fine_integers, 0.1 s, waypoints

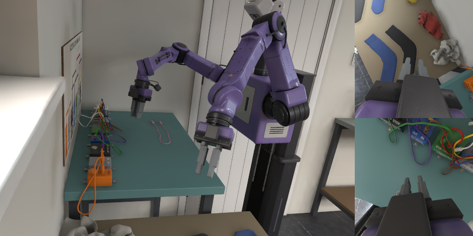R 536 -154 948, 15 10 -98, 55 -84 0, 21. L 466 445 993, 34 42 -84, 77 -64 -1, 20. Base. Camera 777 1058 1349, -32 -90 -31, -95 30 11
53575,-15372,94772,-29517,-8827,-2640,2111,46612,44530,99315,-25337,-11859,-7454,2033,0,0,0

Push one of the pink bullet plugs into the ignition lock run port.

50821,-18770,95135,-28988,-11927,318,2111,46624,44537,99294,-25352,-11768,-7493,2033,1,7,0
